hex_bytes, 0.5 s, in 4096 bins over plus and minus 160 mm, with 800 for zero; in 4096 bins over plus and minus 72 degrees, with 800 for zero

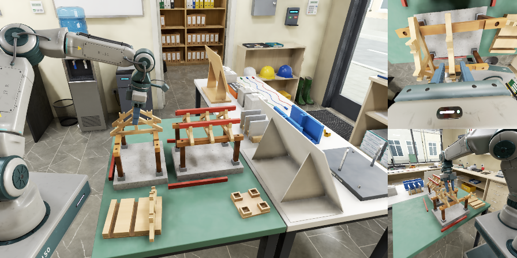R -220 414 819, -24 97 -4, 19 1 -98, 38. Base. Camera 637, 0 49 87, 100 0 0

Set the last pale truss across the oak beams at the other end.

7778C85817E0814785A89800800800
